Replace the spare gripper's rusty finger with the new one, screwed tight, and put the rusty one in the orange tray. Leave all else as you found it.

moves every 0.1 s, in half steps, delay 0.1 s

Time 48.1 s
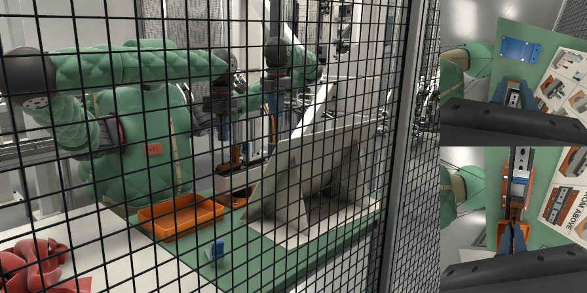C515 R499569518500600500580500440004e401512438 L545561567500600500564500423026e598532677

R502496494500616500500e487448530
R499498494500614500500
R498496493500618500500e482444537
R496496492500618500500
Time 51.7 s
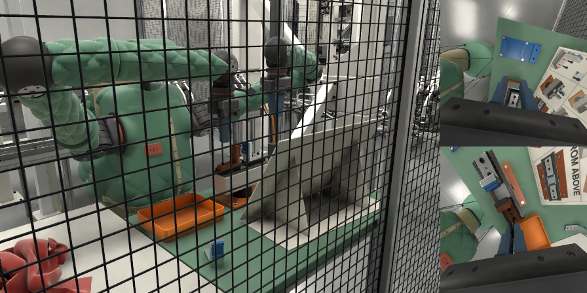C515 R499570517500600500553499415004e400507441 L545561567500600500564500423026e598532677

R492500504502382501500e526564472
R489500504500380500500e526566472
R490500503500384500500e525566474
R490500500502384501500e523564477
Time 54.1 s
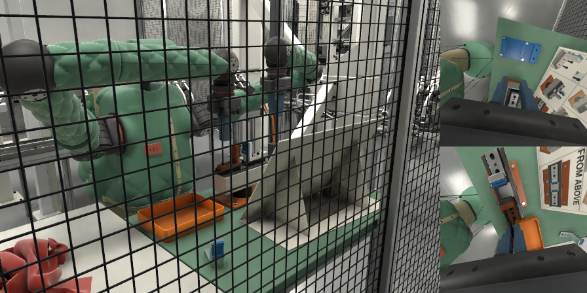C515 R500569517499600500547501412004e401508440 L545561567500600500564500423026e598532677

R498496493498616499500e480444533
R496496495498616499500
R496496495500618500500e482444539
R494498495500614500500
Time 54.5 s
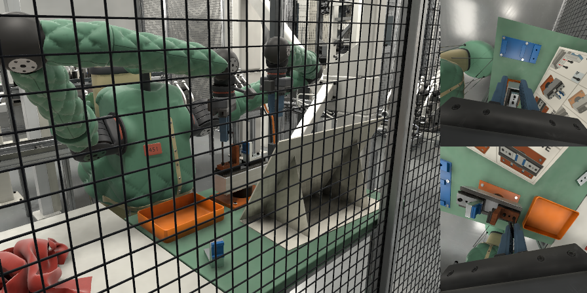C515 R500569516500600500461500408004e395495448 L545561567500600500564500423026e598532677

R491496495498616499500e485442546
R491496495500618500500e488438551
R491496498500616500500e490438555
R490498500500618500500e491438564
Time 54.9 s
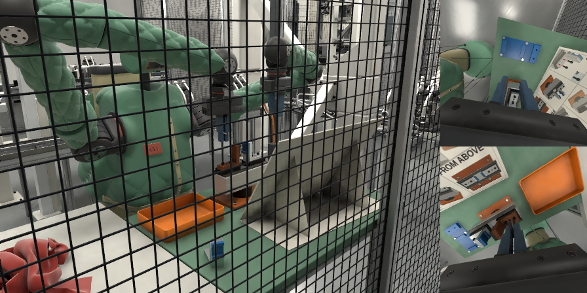C515 R499569515500600501404500472004e390482458 L545561567500600500564500423026e598532677

R489498501500616500500
R490496503500606500500
R495496504499584502500
R496498502499558502500
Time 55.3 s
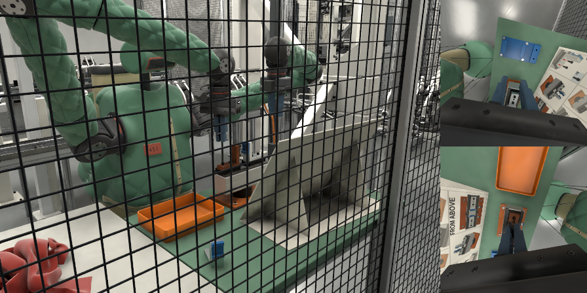C515 R497569515500600500413500550004e386468473 L545561567500600500564500423026e598532677

R496498502500540500500
R494500501501526498500
R496506499
R496508499
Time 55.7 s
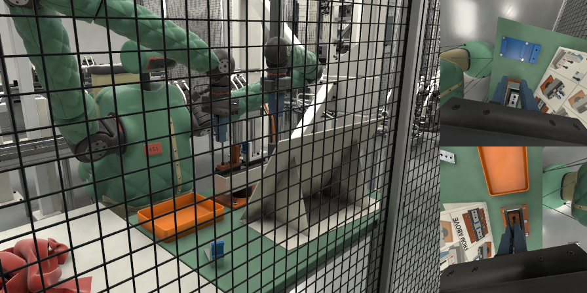C515 R497569515500600501430500572004e386463480 L545561567500600500564500423026e599532676

hold
hold
R500500500499450502500
R502498497500400500500e517558425
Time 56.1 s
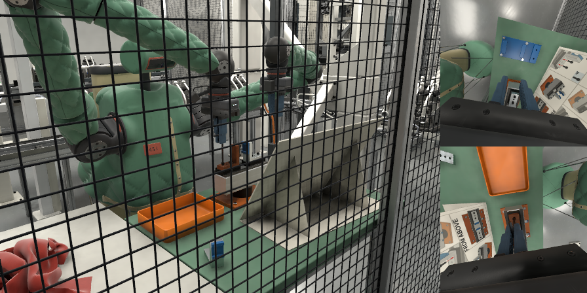C515 R497570515500600500427500568004e386463480 L545561567500600500564500423026e598532677

R502498494503382500500
R501498498501380498500
R502498501498380499500
R502498504498382499500e530568438
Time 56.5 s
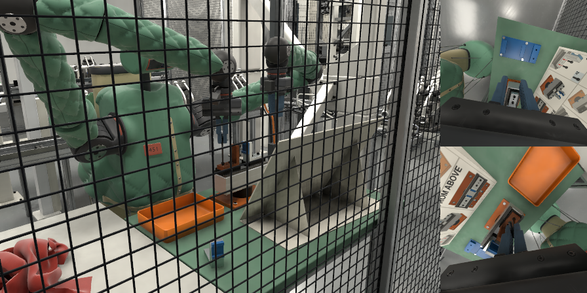C515 R498570515500600500401500488004e388477463 L545561566500600500564500423026e598532677

R504498505500380500500
R504498505502384501500e533568444
R501498506502382501500
R498500509500380500500e531568453
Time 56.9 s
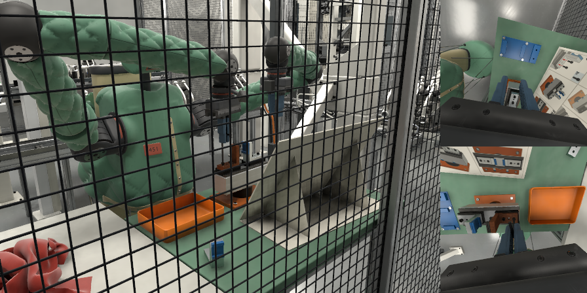C515 R499569515500600500447500415004e393490451 L545561567500600500564500423026e598532677

R497500508500384500500e529564459
R497500508502382501500e529564462
R495500506502382501500e530564465
R492500507500380500500e530566465
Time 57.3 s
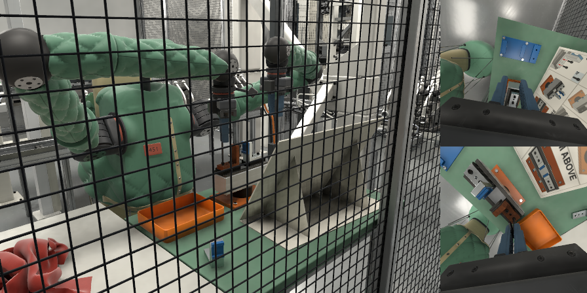C515 R500570517500600500533500406004e398503443 L545561567500600500564500423026e598532677

R492498507500384500500e527564468
R491498505500382500500e526564472
R490498503502382501500e525564474
R490500503502382501500e524562476
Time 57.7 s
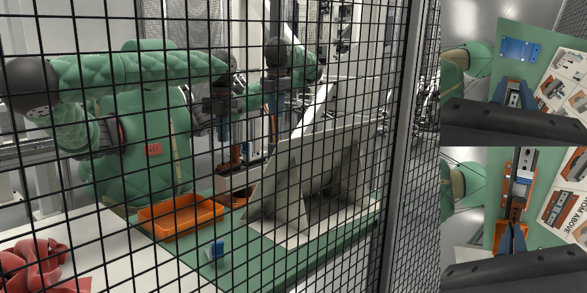C515 R498569518500600500594500466004e403516436 L545561567500600500564500423026e598532677

R489500501500384500500e523564477
R490500500500388500500e523564480
R491498498502390501500e523566480
R491498498502388501500e523562483
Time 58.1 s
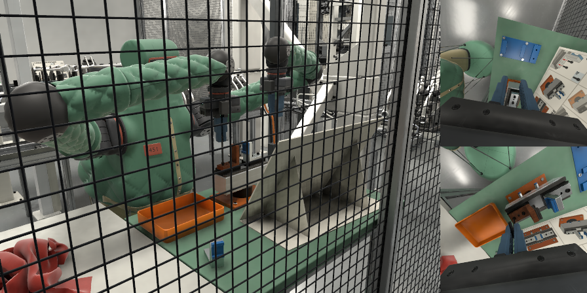C515 R497569518500600500587500550004e407528432 L545561567500600500564500423026e598532677

R492500497502386501500e524562486
R492500497500390500500e524562488
R494496498500432500500e515538494
R497490500500494503500
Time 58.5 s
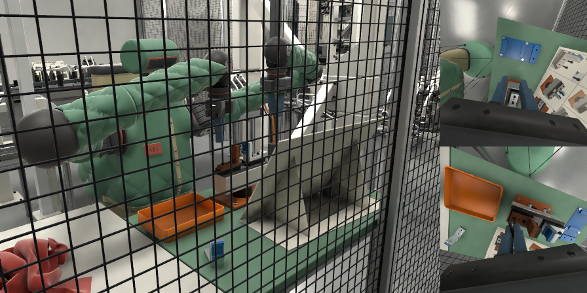C515 R496570517501600500524500597004e411540429 L545561567500600500564500423026e598532677

R498490503500550503500
R498492506500590500500e485458509
R499496507498608499500e483448512
R502496504500610500500
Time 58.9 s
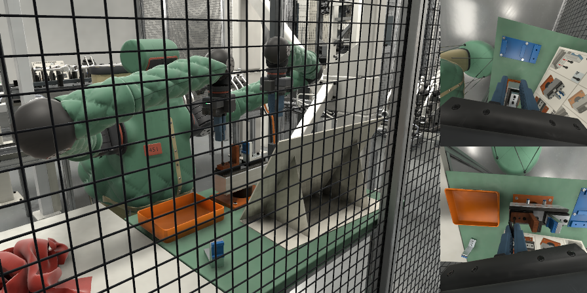C515 R496568517500600500563500578004e409535430 L545561567500600500564500423026e598532677

R503496502501614498500e485452516
R504498501501616498500
R504496501500618500500e485448519
R504496501500616500500
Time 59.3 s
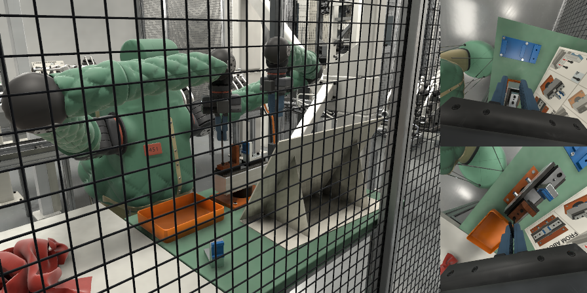C515 R498569518500600501600500502004e405524433 L545561567500600500564500423026e598532677

R504496501498614499500e486448522
R504498498498616499500
R502496494500618500500e482446527
R501498493500616500500
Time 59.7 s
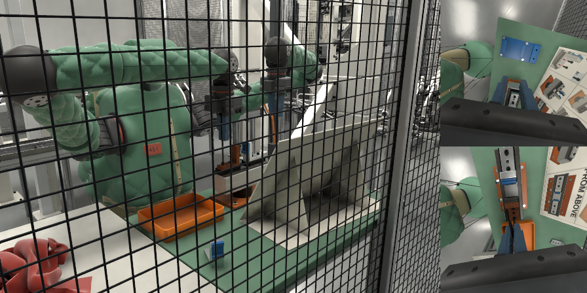C515 R499568518500600500566500425004e402511439 L545561567500600500564500423026e598532677

R499496492500618500500e482446529
R498496493498614499500
R496496495498618499500e482444537
R496498495500616500500
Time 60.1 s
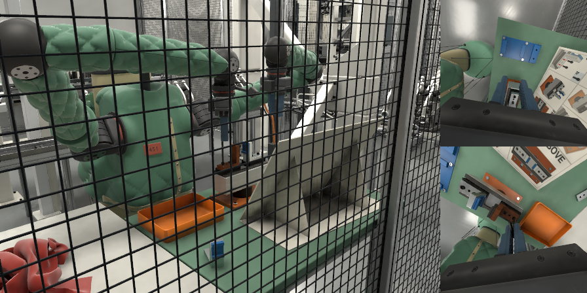C515 R500568516500600500483500401004e396498445 L545561567500600500564500423026e598532677

R495496494500618500500e484444543
R492496494500616500500e483440548
R488496499498618499500e486438555
R490498500498616499500e489440557
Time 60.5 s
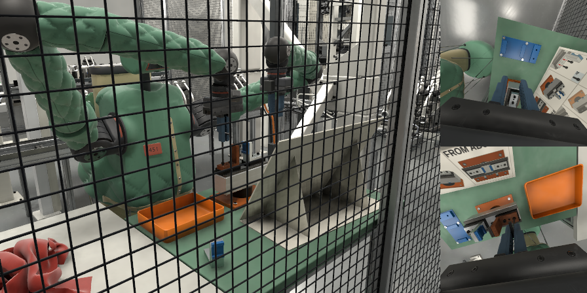C515 R499568515500600501413500451004e391485455 L545561567500600500564500423026e598532677

R490498500500618500500e491436564
R490496503500616500500e496438568
R492496501500604500500e500444566
R493498502500580500500
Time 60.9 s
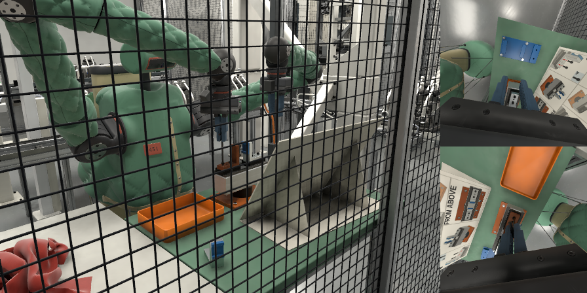C515 R497568515500600500407500536004e387471470 L545561567500600500564500423026e598532677

R494496501500558500500
R494498501500540500500
R497500500500524500500
R497506500
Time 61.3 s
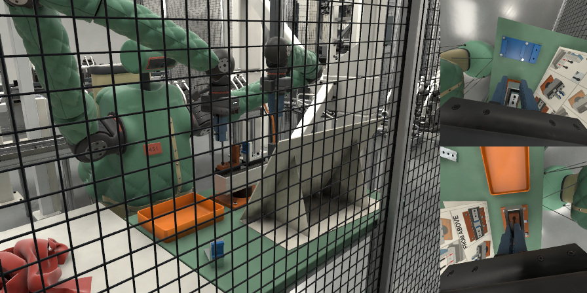C515 R497569515500600500429500570004e386463480 L545561567500600500564500423026e599532677

R497508500500502500500
hold
hold
R498500499500450500500
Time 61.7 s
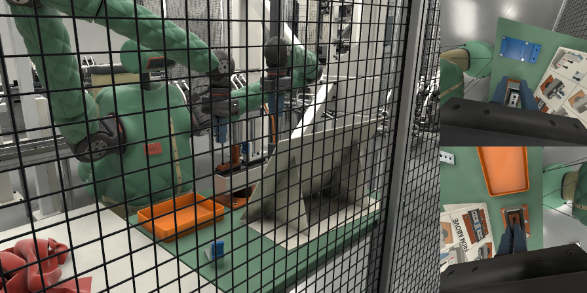C515 R497570515500600500430500572004e387462481 L545561567500600500564500423026e599532677

R501498498500400500500
R502498497502384501500e518574411
R502498497503380500500
R503498500501380498500e523572424
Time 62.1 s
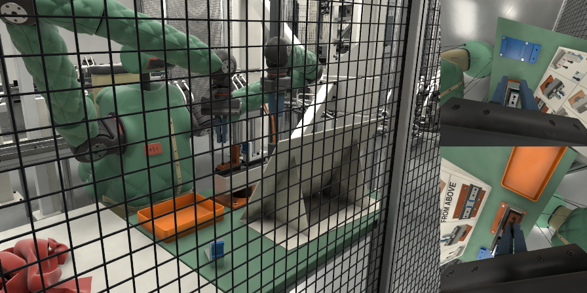C515 R498569515499600500401499511004e388472468 L545561566500600500564500423026e599532676

R500498503500380497500
R502498507498380499500
R501498506500380500500e533570444
R501500506502382501500
